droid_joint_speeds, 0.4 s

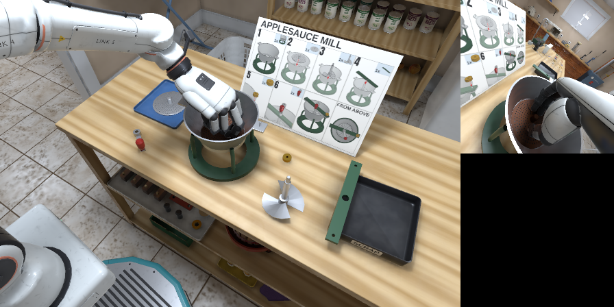R joints -7 19 102 -67 74 88, 632 -79 116, 1 -6 -100, 20 -98 6, 30, tips 21 41 177, 33 92 178, 9 92 178, -14 57 94, -30 56 84. Torso joints 462. Base. Camera 212 -464 729, 46 40 -79, 62 -79 -3

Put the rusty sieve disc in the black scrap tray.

[0.00, 0.00, 0.00, 0.00, 0.00, 0.00, 0.88, 0.000, 0.015, 0.000, 0.000, -0.014, 0.000, 0.000, -0.018, 0.000, 0.000, 0.000, 0.000, 0.000, 0.000, 0.000, 0.000, 0.000, 0.000, 0.000]
